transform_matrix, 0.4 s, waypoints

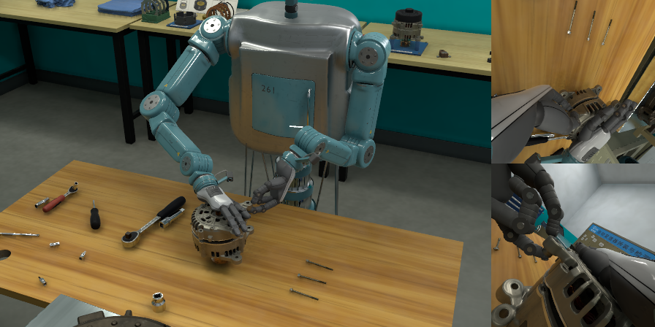R 593 22 92, 34 38 -86, 62 61 50, 30, tips 53 103 74, 27 143 98, 4 153 102. L 504 44 162, 80 -61 2, -2 1 100, 0, tips 21 -57 112, 13 -84 125, 6 -45 62. Base. Camera 1672 510 958, -81 -33 -48, -37 93 -1
right matrix: -0.711 0.617 0.337 0.593 0.702 0.605 0.375 0.022 0.027 0.503 -0.864 0.092; gripper: 0.030; thumb: 0.053 0.103 0.074; index: 0.027 0.143 0.098; middle: 0.004 0.153 0.102
left matrix: 0.606 -0.017 0.795 0.504 0.796 0.006 -0.606 0.044 0.005 1.000 0.017 0.162; gripper: 0.000; thumb: 0.021 -0.057 0.112; index: 0.013 -0.084 0.125; middle: 0.006 -0.045 0.062
base: 0.000 0.000 0.000

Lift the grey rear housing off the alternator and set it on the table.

right matrix: -0.707 0.619 0.342 0.593 0.706 0.593 0.387 0.020 0.036 0.515 -0.856 0.072; thumb: 0.054 0.104 0.074; index: 0.027 0.144 0.097
left matrix: 0.609 0.004 0.794 0.508 0.794 -0.001 -0.609 0.040 -0.001 1.000 -0.004 0.139; thumb: 0.021 -0.074 0.102; index: 0.028 -0.014 0.091; middle: 0.006 -0.045 0.063
